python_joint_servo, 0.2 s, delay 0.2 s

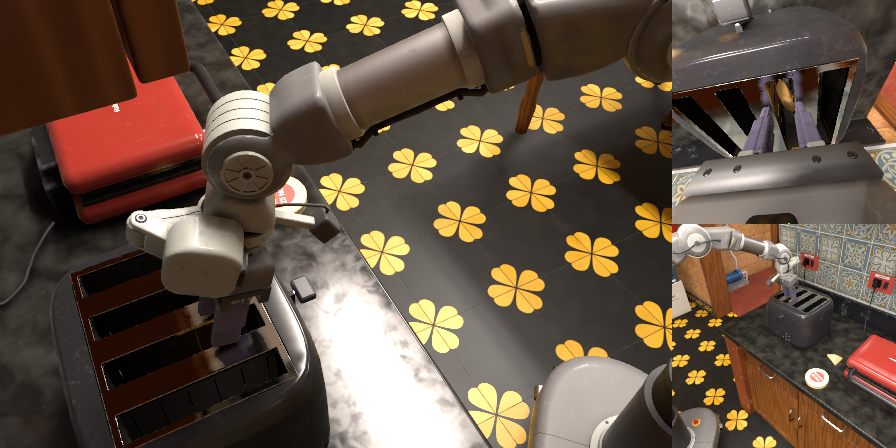R joints -29 67 -4 47 11 52 -23, 666 354 210, 18 19 -97, -71 70 0, 32. Torso joints 218. Camera 436 650 758, 21 -63 -75, -95 -32 0
arm.servo_j([-0.512, 1.169, -0.074, 0.821, 0.185, 0.907, -0.395])
arm.gripper.move(0.032)
torso.move(0.218)

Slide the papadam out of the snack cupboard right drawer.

arm.servo_j([-0.456, 0.940, -0.060, 1.225, 0.206, 0.679, -0.444])
arm.gripper.move(0.070)
